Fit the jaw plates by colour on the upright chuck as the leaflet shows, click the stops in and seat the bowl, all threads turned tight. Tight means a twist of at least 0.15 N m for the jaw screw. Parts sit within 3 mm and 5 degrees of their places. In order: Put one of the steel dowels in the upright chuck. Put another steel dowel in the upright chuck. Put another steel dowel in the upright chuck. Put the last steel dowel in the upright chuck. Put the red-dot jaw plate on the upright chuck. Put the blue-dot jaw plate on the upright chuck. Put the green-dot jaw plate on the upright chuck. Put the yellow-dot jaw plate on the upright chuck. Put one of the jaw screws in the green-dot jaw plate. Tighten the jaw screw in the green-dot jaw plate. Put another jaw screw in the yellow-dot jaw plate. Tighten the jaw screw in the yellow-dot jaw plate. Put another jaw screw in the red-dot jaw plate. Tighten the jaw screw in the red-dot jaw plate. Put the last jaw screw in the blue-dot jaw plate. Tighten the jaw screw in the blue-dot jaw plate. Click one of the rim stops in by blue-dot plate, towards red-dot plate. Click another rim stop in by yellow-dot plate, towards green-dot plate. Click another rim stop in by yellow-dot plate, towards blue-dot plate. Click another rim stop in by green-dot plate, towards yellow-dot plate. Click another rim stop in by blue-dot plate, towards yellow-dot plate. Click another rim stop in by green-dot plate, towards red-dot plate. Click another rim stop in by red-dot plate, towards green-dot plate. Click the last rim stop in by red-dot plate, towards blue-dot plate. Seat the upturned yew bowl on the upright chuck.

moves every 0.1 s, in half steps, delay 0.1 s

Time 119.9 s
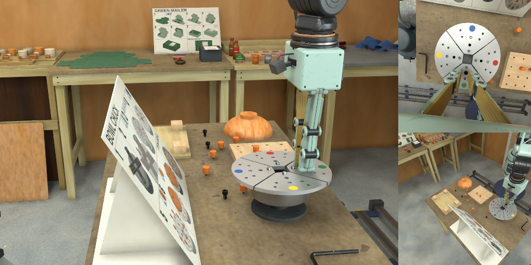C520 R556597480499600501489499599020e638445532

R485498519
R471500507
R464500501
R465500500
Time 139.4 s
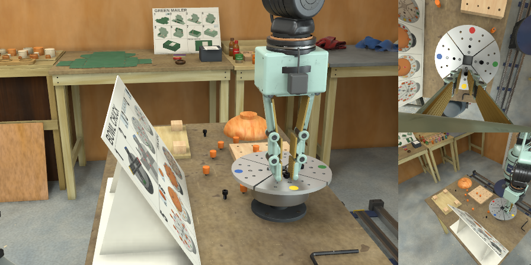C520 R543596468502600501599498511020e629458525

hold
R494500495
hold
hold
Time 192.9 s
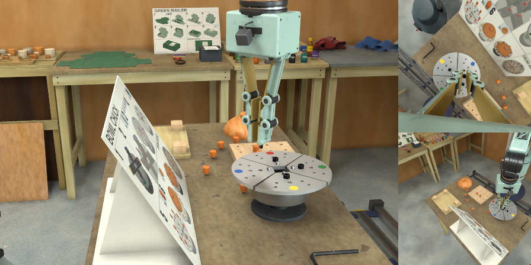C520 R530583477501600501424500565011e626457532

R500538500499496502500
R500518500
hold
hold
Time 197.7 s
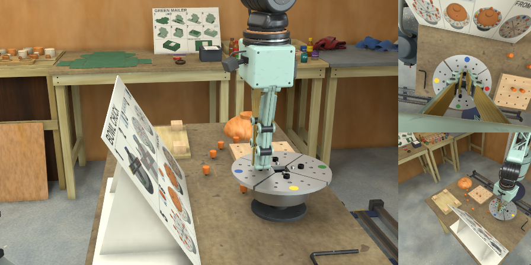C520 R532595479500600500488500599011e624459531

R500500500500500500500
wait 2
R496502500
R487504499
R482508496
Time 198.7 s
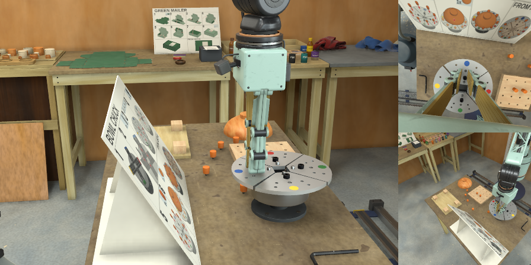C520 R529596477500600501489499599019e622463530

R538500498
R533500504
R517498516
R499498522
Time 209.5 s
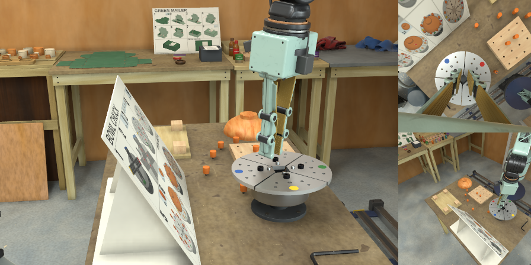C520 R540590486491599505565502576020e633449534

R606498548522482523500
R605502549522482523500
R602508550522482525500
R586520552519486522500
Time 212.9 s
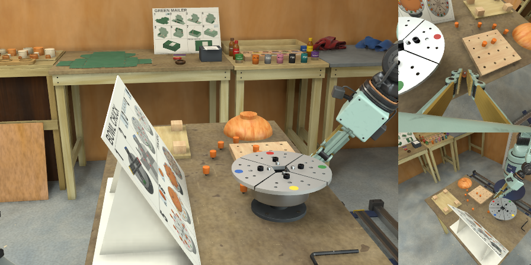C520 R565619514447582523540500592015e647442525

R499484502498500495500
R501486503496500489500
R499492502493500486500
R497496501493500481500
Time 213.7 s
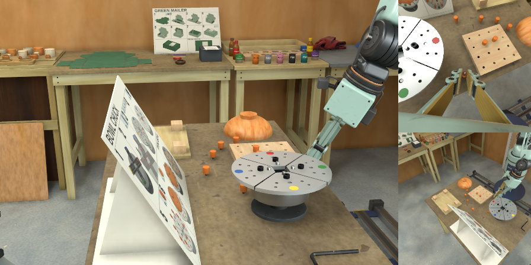C520 R565616515462591517540500592015e647438534

R497498501490500478500
R497498501488500477500
R497500501488500477500
R497500501487500475500
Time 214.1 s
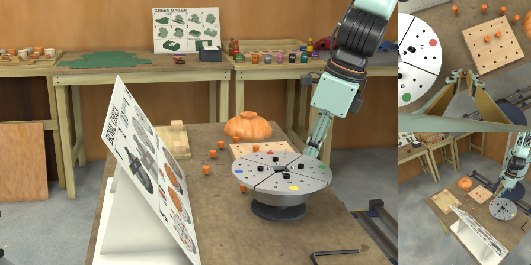C520 R564615515476596511540500592015e643438540

R497500501486500472500
R497502503484500467500
R497504503482500461500
R495504502480500461500
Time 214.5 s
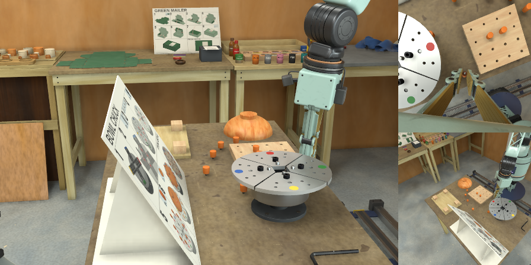C520 R563615515494600503540500591015e637441546

R495504502479500460500
R495506502480500461500
R496508505480500461500
R497508503480500461500
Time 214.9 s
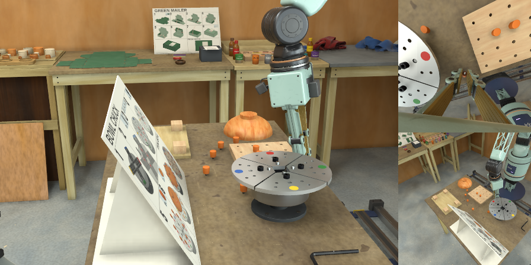C520 R562616515520597491540500592015e623450552

R496510505480502461500
R496510505482502461500
R496510505485500465500
R498508504487500470500
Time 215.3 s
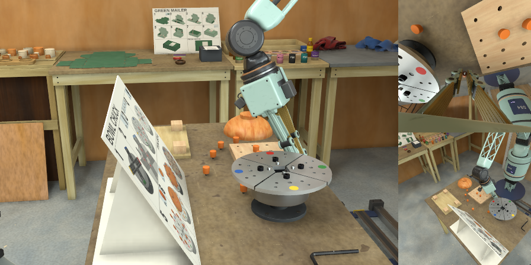C520 R561617515544587480540501592015e609465557

R501510503490500478500
R501508503493502486500
R501510503497502492500
R501506503
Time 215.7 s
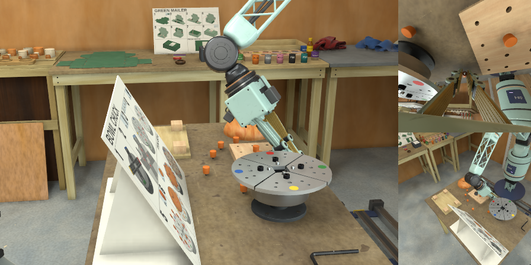C520 R561618516557578474540501592015e600476559

R502506501
hold
hold
hold
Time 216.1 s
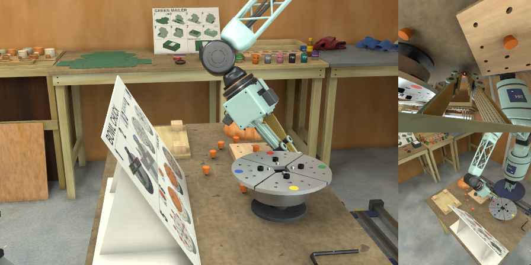C520 R561619516558577474541501591015e599478560

R500500500500500500511
hold
hold
hold
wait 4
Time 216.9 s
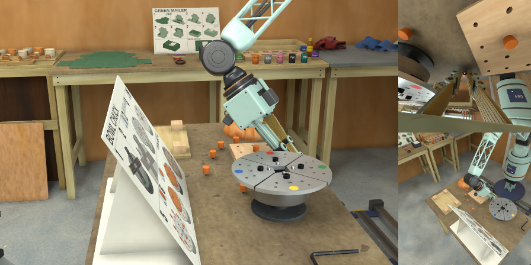C520 R561619516558577474541501591024e599478560

R500496500
R500484500501500503500
R501474498502500505500
R503476499504500511500
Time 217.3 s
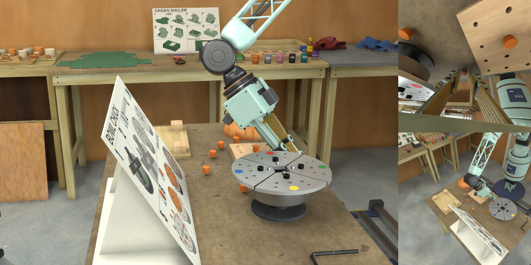C520 R561618516558577474541501591026e599477560

R503486499508500517500
R505490498512500523500
R505488498514500528500
R508488497514500533500
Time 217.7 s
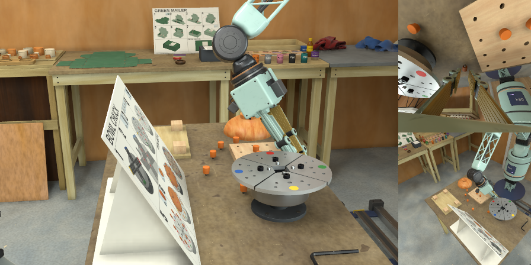C520 R561615516550584477541501591027e606467559

R508488497518498534500
R509488495519498537500
R509490495517500536506
R511490496516500533500
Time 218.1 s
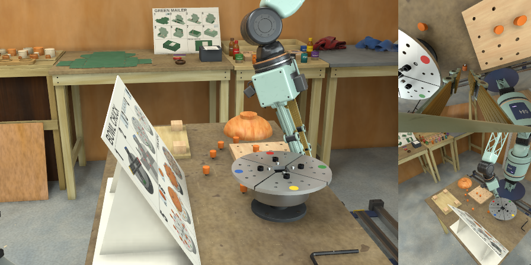C520 R563613515529595486540501592027e620452555

R508492497517500532500
R509492495516498529500
R509494495512498523500
R506502496508500517500
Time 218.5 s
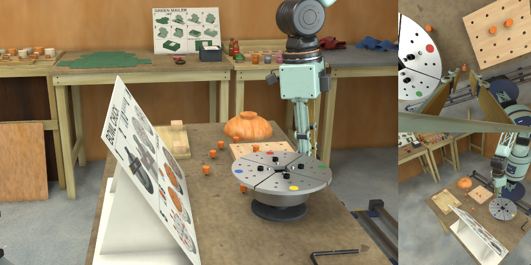C520 R565611514508600495540501592033e633442550

R503508499506500511500
R503512499
R501510498
R500506500
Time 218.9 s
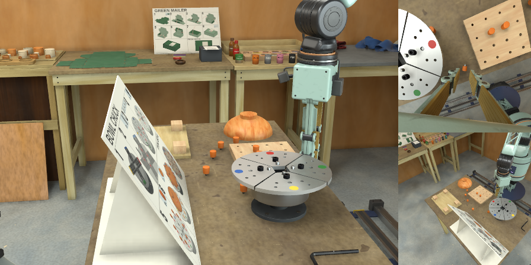C520 R566612514499600499540501592033e637439548

hold
hold
R500514500
R498526499
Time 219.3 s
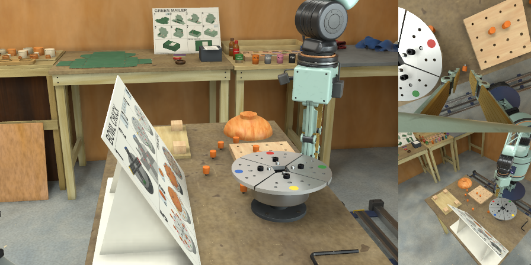C520 R566613514499600499540501592033e637440547

R496532498500498500500
R498524499
R500518500
R500516500
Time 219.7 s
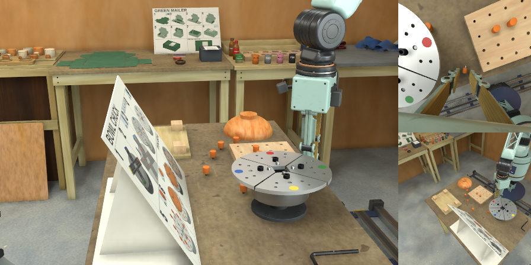C520 R565619513500600500539500592033e634443546

R500508500
R500504500
hold
R500502500500500500468
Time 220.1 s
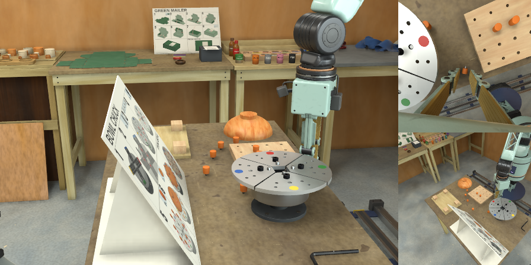C520 R566620513500600500539501592033e633444545

hold
hold
hold
hold
hold
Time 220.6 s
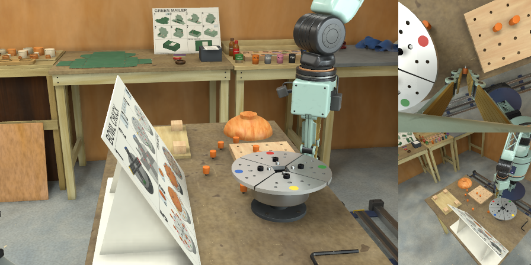C520 R566621513500600500539500592016e633444545

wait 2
R498482499499502497500
R497462501497504492500
R497442503492508483500
R496438505487512475500
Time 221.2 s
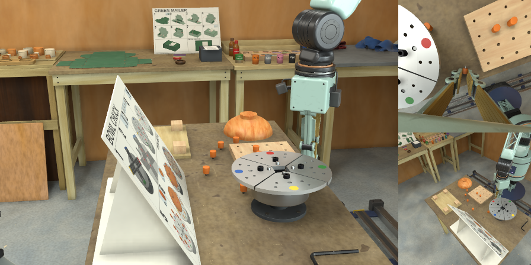C520 R565617513501600499540501591016e634443547

R494434504483516468500
R492432503481516465500
R491434500479516464500
R486438498477518463500
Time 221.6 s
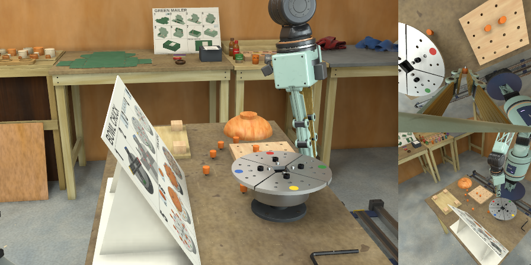C520 R564603514518598489550501587016e631442555

R479446493475518463500
R470454489474518464500
R463466481474518466500
R455476478473518468500
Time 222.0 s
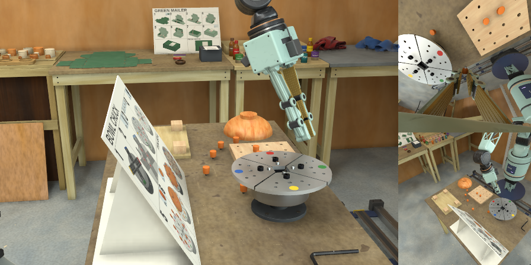C520 R560591513537589472560500580016e622448562

R452488474470518469500
R451498473468518468500
R451504473467520470500
R449508473468520473500
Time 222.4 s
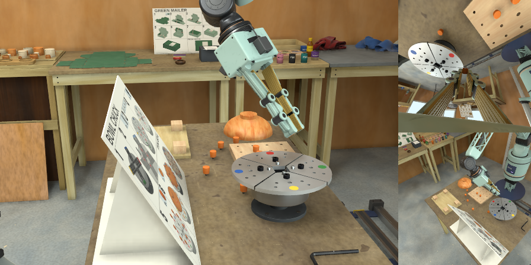C520 R551587508550574454569499573016e607463567

R450508471468520474500
R450510471467520476500
R450510471465520475500
R450508471464522477500
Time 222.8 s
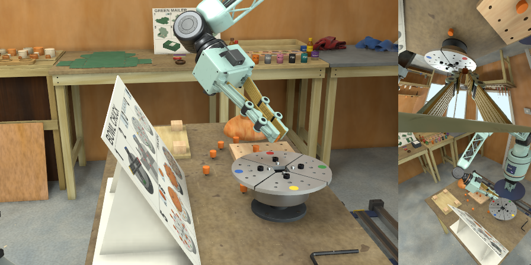C520 R540588502555554436577499564016e594482572

R449510468464522477500
R448508465464522477500
R446510465465520480500
R449508466468518483500
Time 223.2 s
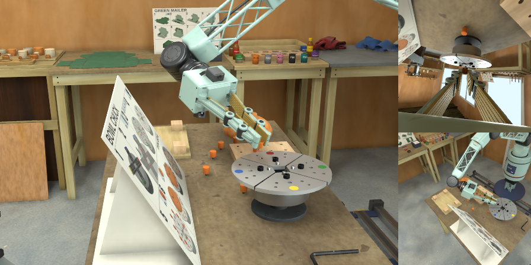C520 R530590496552530420584499555016e584500575

R458510472473516486500
R468510479479514488500
R480514487485512493500
R494518495
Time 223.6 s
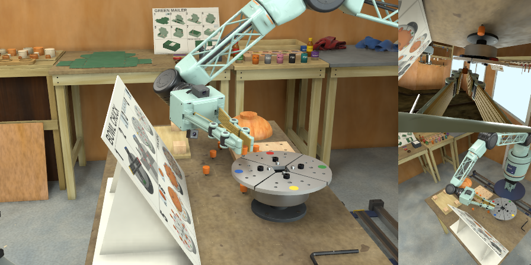C520 R521591490547511412588500547016e579516575

R501514498496504498500
hold
hold
hold
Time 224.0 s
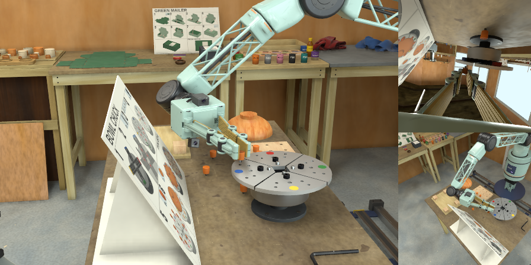C520 R520594489544507410590500544016e578519576

hold
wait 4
R498502499
R498504499
R498506499
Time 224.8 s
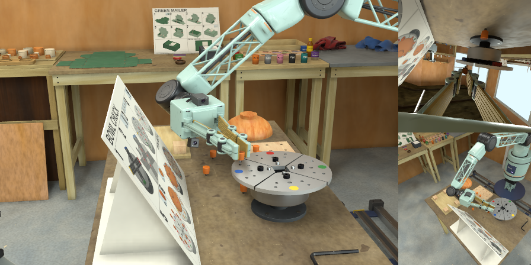C520 R520594489544507411590500544016e578519576

R500506500
R500506500
R500506500
R500508500
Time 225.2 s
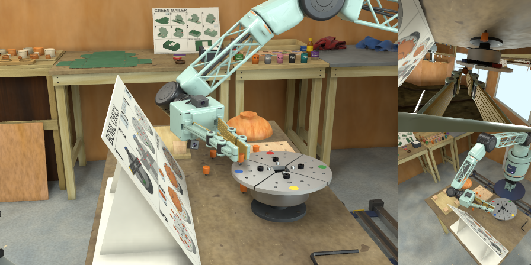C520 R520595489544507411590500544016e578520575

R500510500
R500512500
R500512500
R500512500
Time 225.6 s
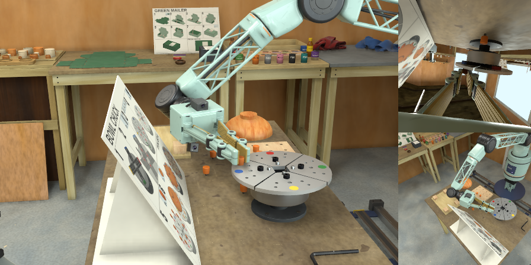C520 R520597489544507411590500545016e577522575

R500518500
R500522500
R500500500500500500500
R500496500502500501500
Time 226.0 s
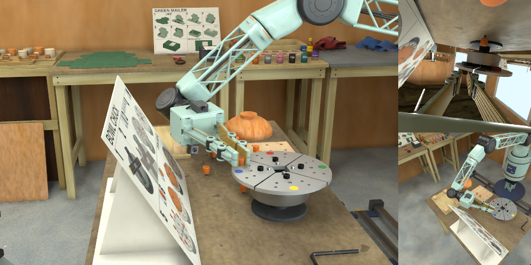C520 R520598489545506411590500545016e577523575

hold
hold
hold
hold
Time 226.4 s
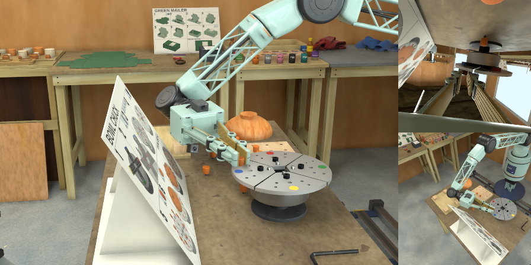C520 R520598489545507411589500545016e577522575

R500494500500502500500
hold
hold
R500500500500500500500
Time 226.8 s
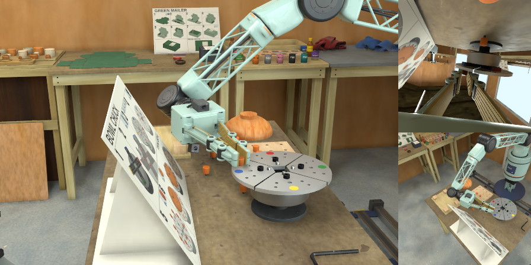C520 R520598489543508410590500544016e577521576

hold
hold
hold
hold
hold
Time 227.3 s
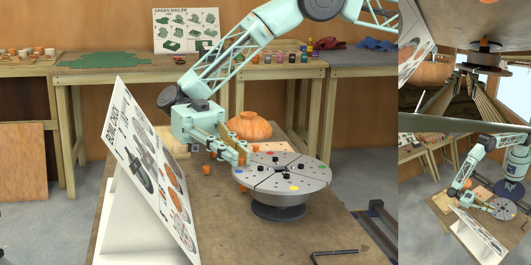C520 R520598489543508410590500544016e577521576

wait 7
R500500500500500500510
hold
hold
hold
R500490500
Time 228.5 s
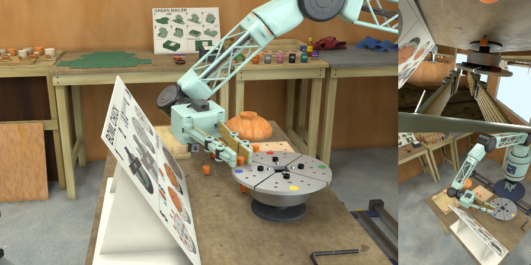C520 R520598489543508410590500544026e577521576

R501470503502500501500
R501456513507500503500
R500462529513498506500
R502478549518498508500
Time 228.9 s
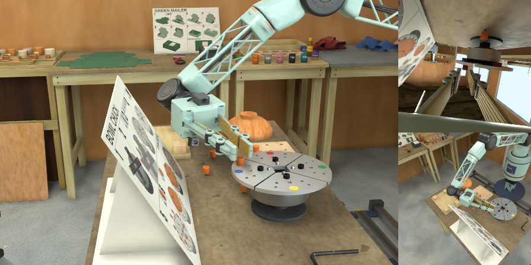C520 R520593490543510410590500543026e579516576

R503498567526498511500
R503508580530498516506
R503516585536498518500
R506516584538496517500
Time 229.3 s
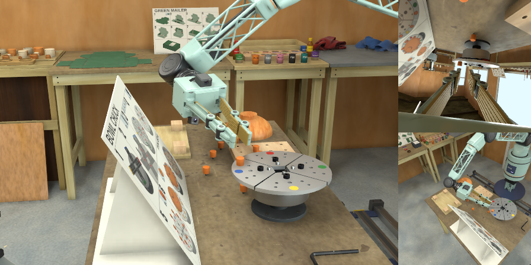C520 R520591502542526413590500544026e583503583

R506514584540496518500
R504516579542496519500
R505514577541496521500
R506514575543496522500
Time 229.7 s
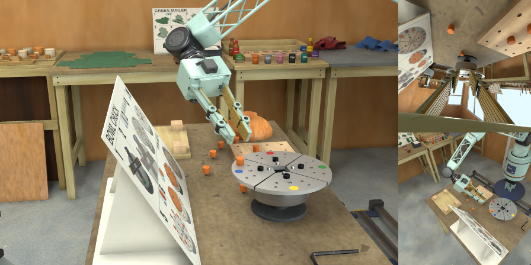C520 R522595519538551422590500544032e589488588

R504514574544496520500
R505512572544496520500
R505514572542496519500
R507514573541496521500
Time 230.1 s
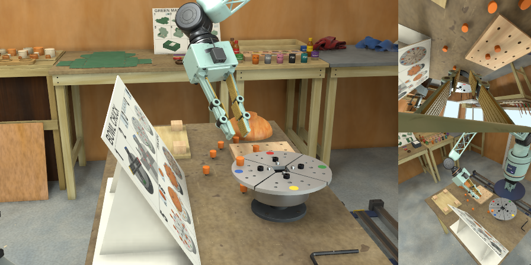C520 R522598534530573439589501545032e597474589

R507516573544496520500
R507516573544498520500
R506518575544498520500
R508520580543496522500
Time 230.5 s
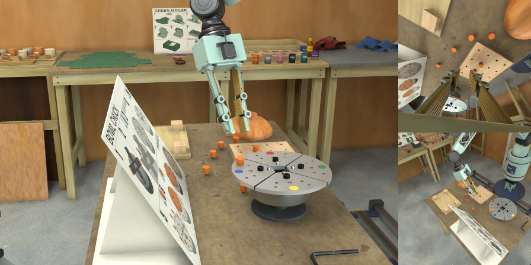C520 R524601549520589460589501546032e606462588

R507522582541496521500
R508520580540498518500
R506520575536498516500
R505520562531498514500
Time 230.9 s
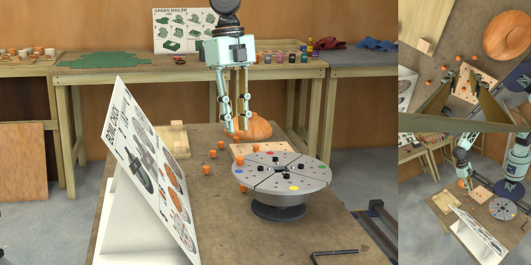C520 R525605566508598483588501548032e614453586

R503522547524498511500
R502522529516500507500
R501520512
R501514503
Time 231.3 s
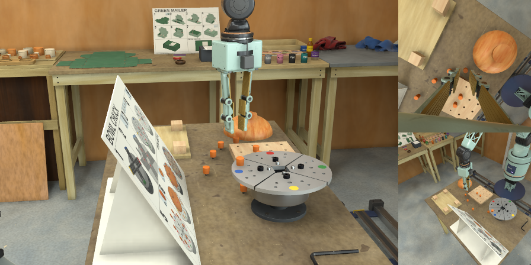C520 R526610577500600498587501548032e616450585

hold
hold
hold
R500514500
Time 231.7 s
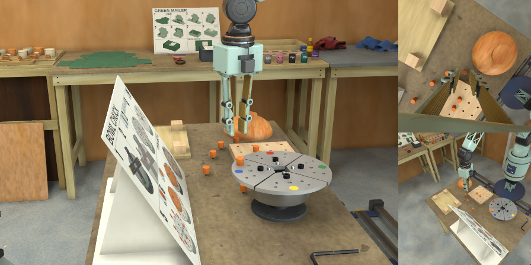C520 R526611577500600500588501548032e616450584

R502526501
R502530501
R502520501
R500512500
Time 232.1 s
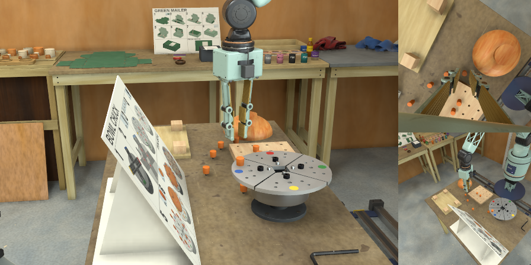C520 R526615577500600500588500548032e614452584

R500510500
hold
hold
hold
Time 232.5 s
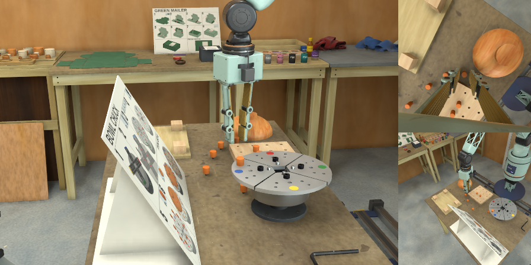C520 R526617577500600500588500548032e613453584

R500500500501500498468
hold
hold
hold
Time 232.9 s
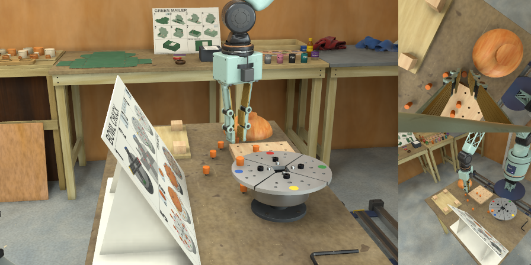C520 R526617577500600500588500548018e613453584

hold
hold
R501488498
R501470494
R504454482
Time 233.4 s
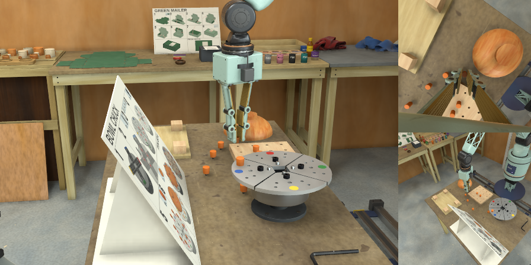C520 R526617577500600500588500548016e613453584

R508454462
R513460436
R520466412
R524468397
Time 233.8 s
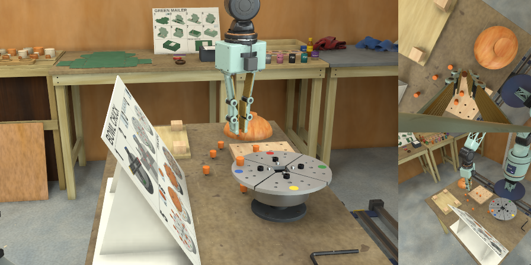C520 R528608570500600500588500548016e618448580

R524468392
R524468392
R525470391
R526468389
